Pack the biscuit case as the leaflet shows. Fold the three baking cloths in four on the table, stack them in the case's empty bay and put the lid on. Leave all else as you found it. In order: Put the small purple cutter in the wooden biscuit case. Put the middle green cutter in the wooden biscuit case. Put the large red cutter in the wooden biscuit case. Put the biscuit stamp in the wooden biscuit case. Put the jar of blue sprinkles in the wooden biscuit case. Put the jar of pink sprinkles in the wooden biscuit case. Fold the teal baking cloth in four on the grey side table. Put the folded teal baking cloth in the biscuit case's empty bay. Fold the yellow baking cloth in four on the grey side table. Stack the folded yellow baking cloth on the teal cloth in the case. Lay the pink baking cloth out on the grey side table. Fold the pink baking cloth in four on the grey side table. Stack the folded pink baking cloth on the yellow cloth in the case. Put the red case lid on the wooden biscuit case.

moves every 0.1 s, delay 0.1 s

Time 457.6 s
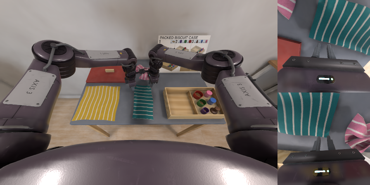C557 R523648366495600499482500598022e568553309 L489648359506600501518500402022e437546310 E500556

R498505501500511501500 L507504517501512499500
R496508500500507501500 L508509513500508500500
R494509499500504500500 L506510507500504500500
R495507499 L505507503
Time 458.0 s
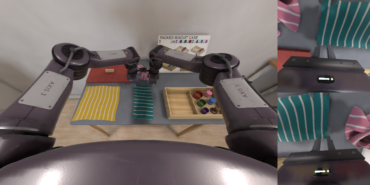C557 R522651367493600500500500600022e567556309 L492650367507600500500500400022e447550310 E500556

R497503498
hold
hold
hold
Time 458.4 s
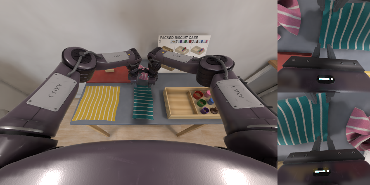C557 R521653367493600500501500600022e565558309 L493652368507600500499500400022e450552310 E500556

hold
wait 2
L498500498
hold
hold
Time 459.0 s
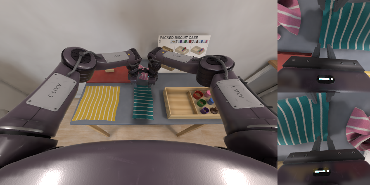C557 R521653367493600500501500600022e565558309 L493653368507600500499500400022e450552310 E500556

hold
R500501498 L500501498
R500503498 L501503498
R499506498 L501506498
R499507499 L501507498
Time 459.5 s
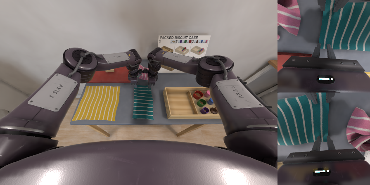C557 R521654367493600500501500600022e565558309 L493653369507600500499500400022e450552310 E500556

R499506499 L500506498
R500504499 L499504499
R500502498 L499502498
R500502498 L500501498
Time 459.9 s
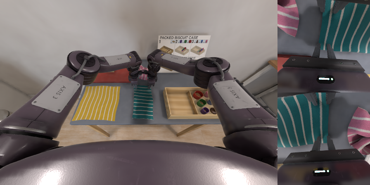C557 R520656367493600500501500600022e564560309 L494657369507600500499500400022e452555310 E500556

R500502498
L499501498
hold
hold
R500502498500500500496 L499501498500500500496
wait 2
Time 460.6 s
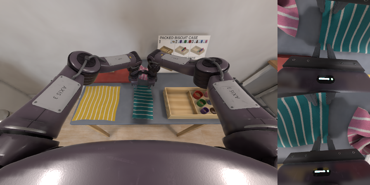C557 R520657368493600500501500600022e563560310 L494657369507600500499500400022e452555310 E500556

hold
hold
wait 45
R500502497500500500495 L499501498500500500495
L499501497
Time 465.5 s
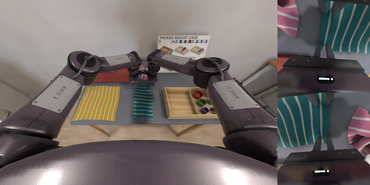C557 R520657368493600500501500600018e563560310 L494657369507600500499500400018e452555310 E500556

R500502496500500500494 L499501496500500500494
R500502495 L499501495
R500502495 L499501495500500500496
R501502495500500500496 L499501495
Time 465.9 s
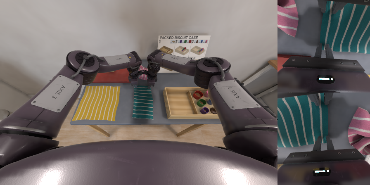C557 R520657367493600500501500600012e564560310 L494657368507600501499501400012e451554310 E500556

L499501496499500500497
R500502496499500500497 L499501496
R500502496 L499501496
R500502496500500500500
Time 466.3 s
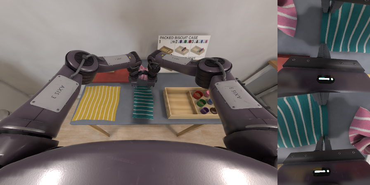C557 R520656366493600500501500600007e565560310 L494657368507600500499500400000e451554310 E500556

L499501497
hold
hold
L499500497
L499499497500500499532
